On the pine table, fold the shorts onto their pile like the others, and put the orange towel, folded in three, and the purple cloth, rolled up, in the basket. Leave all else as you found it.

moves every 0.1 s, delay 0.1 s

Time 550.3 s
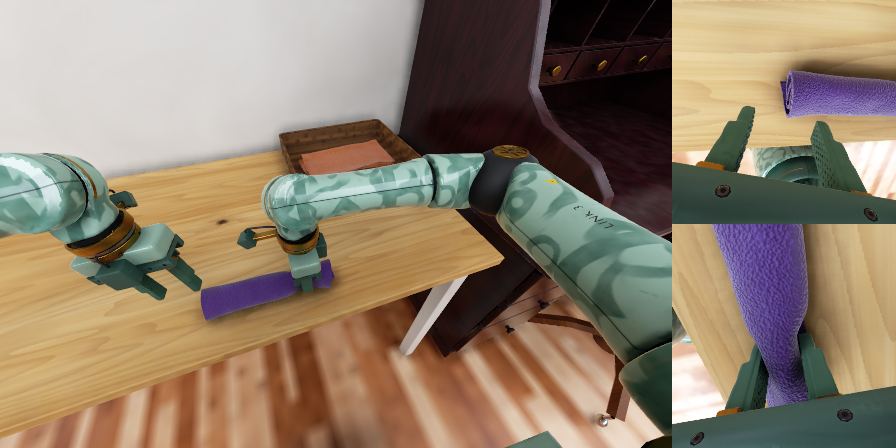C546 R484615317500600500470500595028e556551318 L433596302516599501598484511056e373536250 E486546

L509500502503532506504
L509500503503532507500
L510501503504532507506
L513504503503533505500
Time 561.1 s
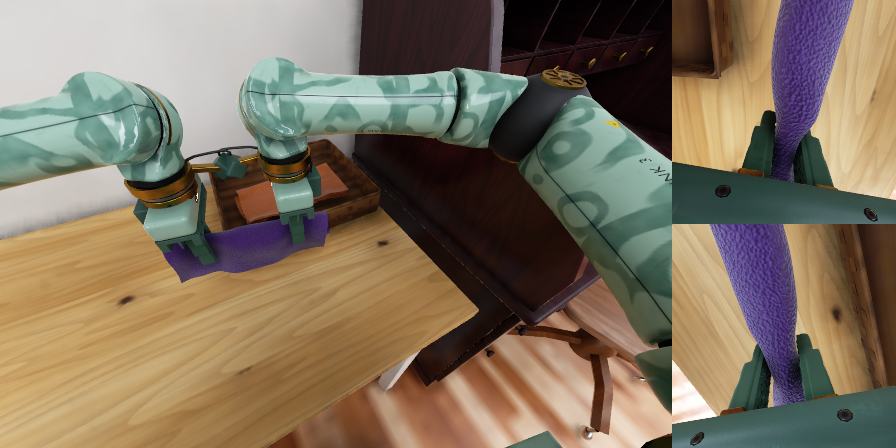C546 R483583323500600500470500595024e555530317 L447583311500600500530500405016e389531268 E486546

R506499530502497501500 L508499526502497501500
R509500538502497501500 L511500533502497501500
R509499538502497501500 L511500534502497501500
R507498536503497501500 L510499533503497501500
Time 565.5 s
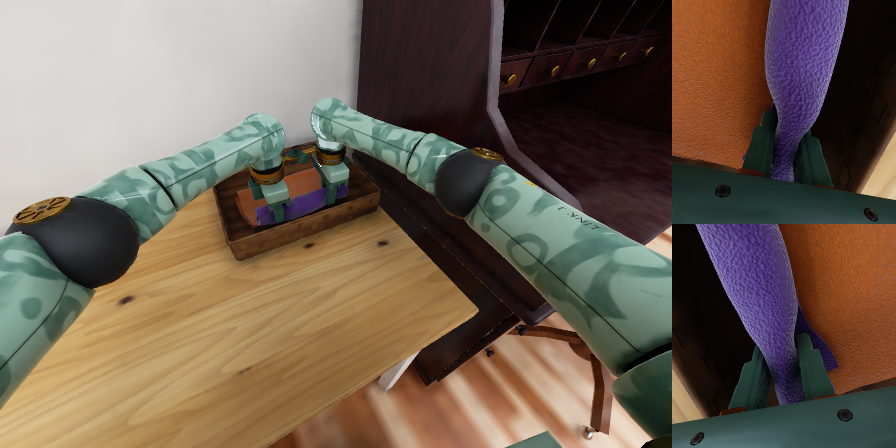C546 R496608376496600508457491590024e546552316 L462608359496600507543508410016e436549289 E486546

R501501496498500499496
L500499499
hold
R500499500
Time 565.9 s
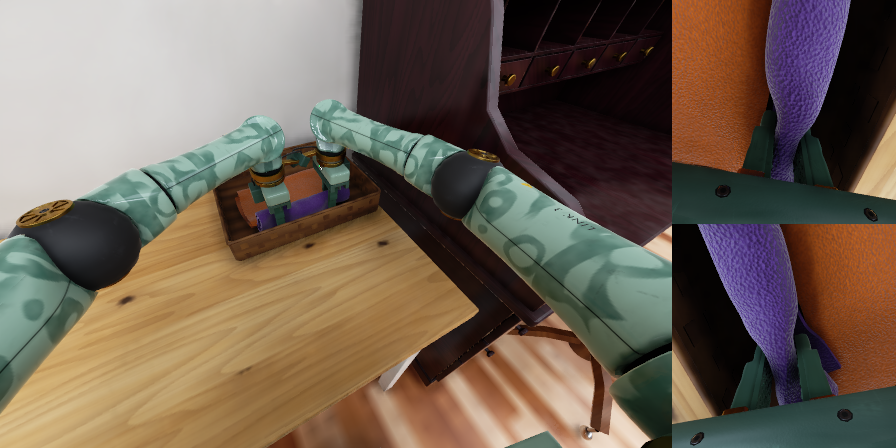C546 R497609374498600504457495590021e545552316 L463609358498600505544505410016e436550289 E486546

hold
hold
hold
R502501496499500499500 L501501497498500499500
R503502493498500499500e505498501 L502502494497500499500
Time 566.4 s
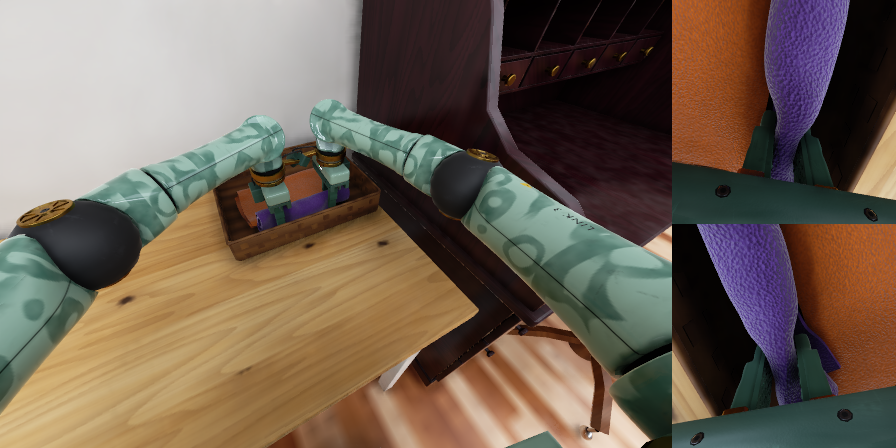C546 R497609374498600504457495590021e545552316 L463609358498600505544505410016e436549289 E486546

R504502492497500499500 L503502492497500499500
R504502493497500499500 L503502493497500499500
R503503494498500498500 L503503494497500498500
R502503495498500499500 L502504496
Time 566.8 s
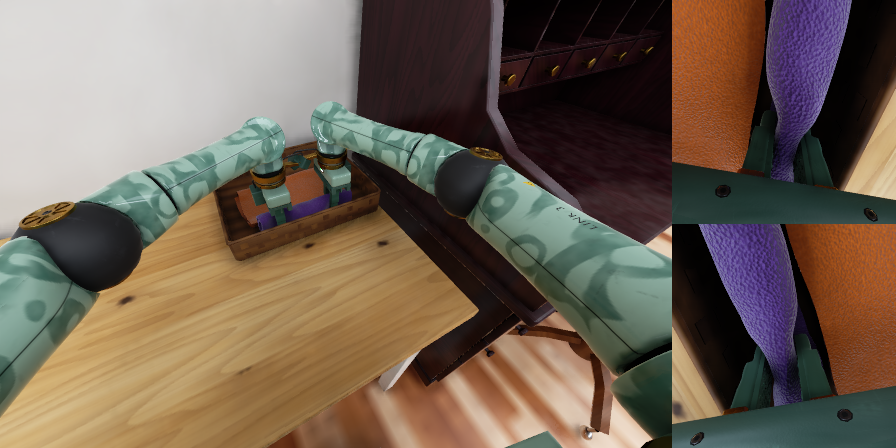C546 R498610372499600500457499590021e546552316 L464610355499600501544501410016e436550289 E486546

R502503495498500499500 L501503497498500499500
R502503496498500499500 L501503497
hold
L500501499499501500500
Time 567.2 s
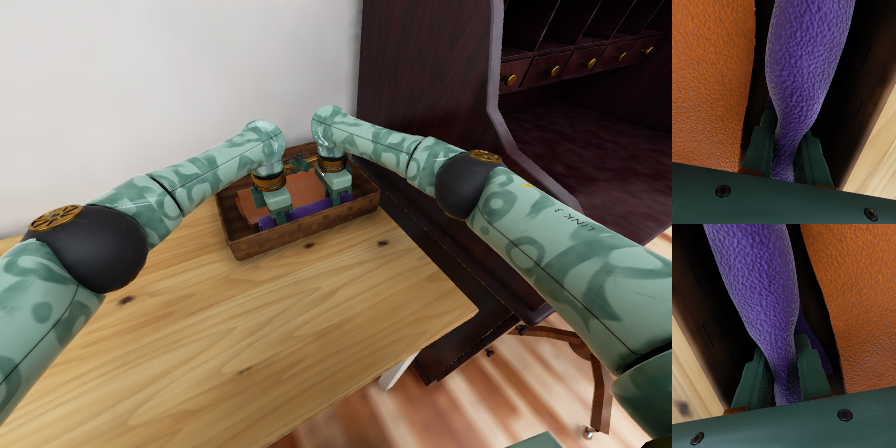C546 R499612370501600498457503590021e546552316 L464612354501600498544497410016e437551289 E486546

R500500499 L500500499
L501500499500500500500
hold
hold
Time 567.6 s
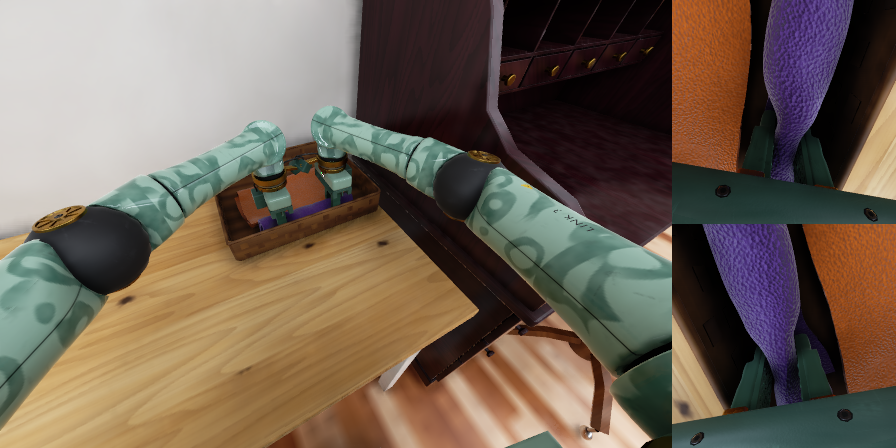C546 R499612370501600497457503590021e546552316 L465612354501600497543497410016e437551289 E486546

R500500500500500500503 L500500500500500500504
R500500501500500500507 L500500500500500500508
R499499502 L499500501
R498499502500500500504 L499499502500500500505
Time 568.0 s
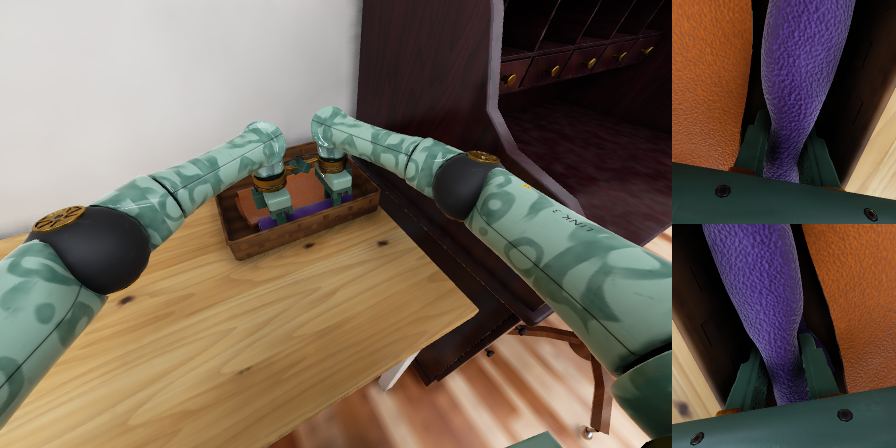C546 R499612370501600497457503590029e545553316 L465612354501600497543497410025e437551289 E486546

R498499502 L499499502
R499499502501500500505 L499499502501500500505
L498499502
R499499501501500500504 L499498502500500500505
